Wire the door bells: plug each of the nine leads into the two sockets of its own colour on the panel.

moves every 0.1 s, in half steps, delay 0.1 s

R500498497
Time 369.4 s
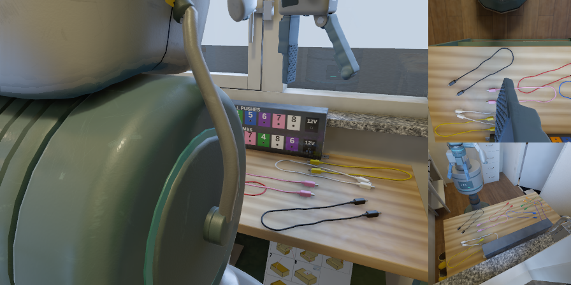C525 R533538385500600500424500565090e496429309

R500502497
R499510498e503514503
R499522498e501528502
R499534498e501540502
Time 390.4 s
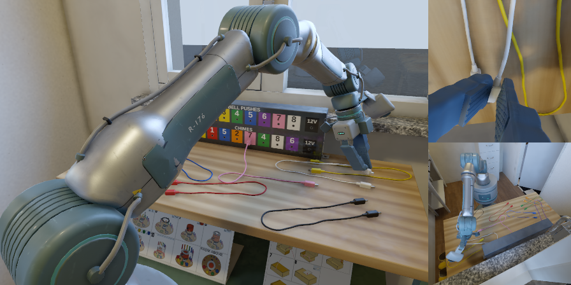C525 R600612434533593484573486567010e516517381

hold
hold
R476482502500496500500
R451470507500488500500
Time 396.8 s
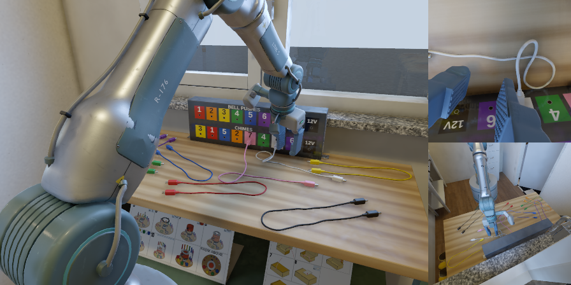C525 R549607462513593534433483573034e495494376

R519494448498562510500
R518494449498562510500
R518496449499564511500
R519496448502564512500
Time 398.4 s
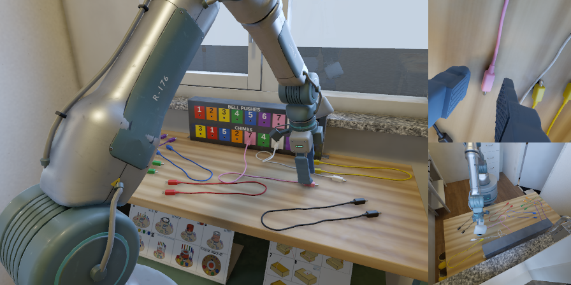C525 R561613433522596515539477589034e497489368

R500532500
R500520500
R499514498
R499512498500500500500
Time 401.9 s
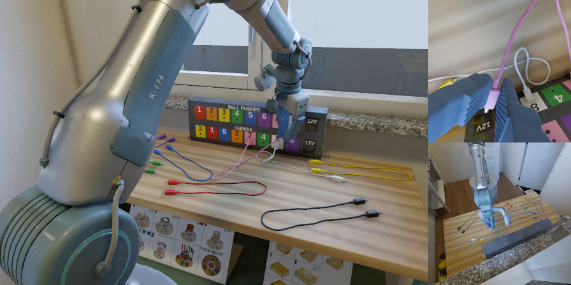C525 R547595455503598522452482586011e494490372

R472476544499440498500
R479490543499446498500
R488510539500452497500
R497524534500466497500
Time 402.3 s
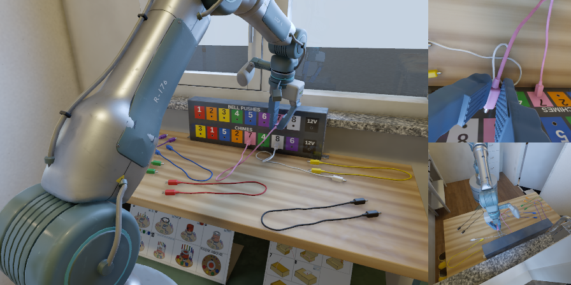C525 R542591465495598519417485553011e494495378

R505524532500482500500
R509514524
hold
R502496499502500499500
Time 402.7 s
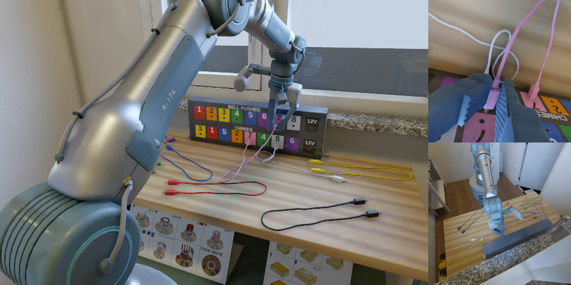C525 R542596472492598518409486539011e497503384

R499496496
hold
hold
hold
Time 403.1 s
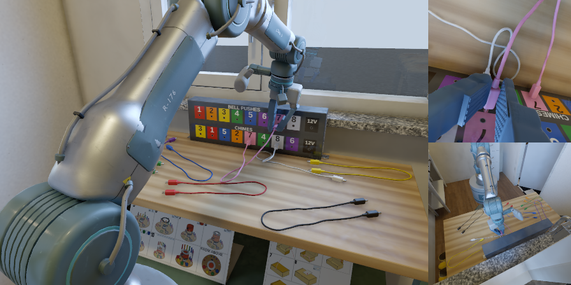C525 R542596472493598518409486539011e497502384

R500498497
hold
hold
R500496497
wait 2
R502498506
R505498512
R505500512
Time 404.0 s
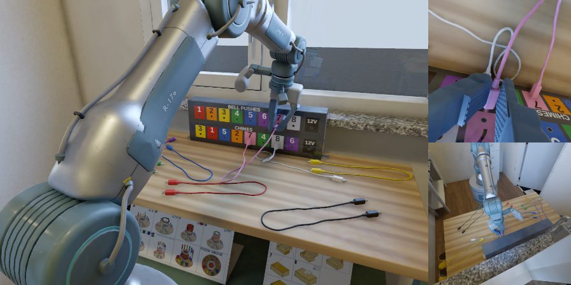C525 R543596473493598518409486539011e497503385

R503498510500498500500
R505496509
R505496509
R505498509
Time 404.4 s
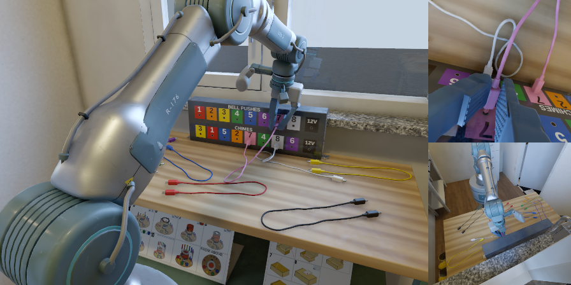C525 R544596475493598518409486538011e498506387

R503496510
R507496515
R510496515
R510496515
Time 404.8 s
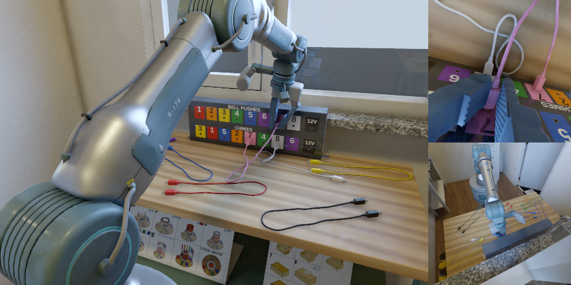C525 R545596478492598517409486538011e499509389

R509496514
hold
hold
R504496502
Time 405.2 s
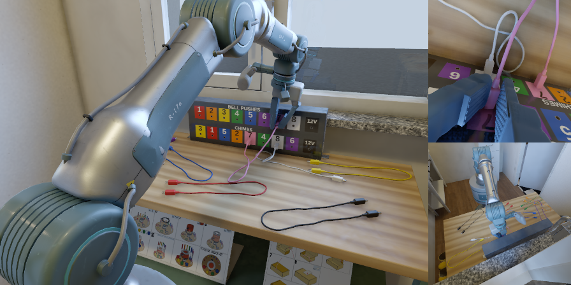C525 R545596478492598517409486538011e500511390

R501496494
R499496493
hold
hold
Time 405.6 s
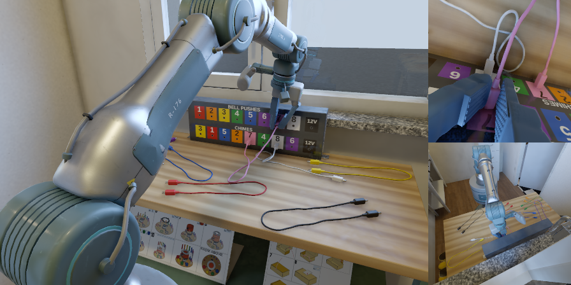C525 R545596478492598518408486538011e499509389

R499496493500502500510
hold
hold
hold
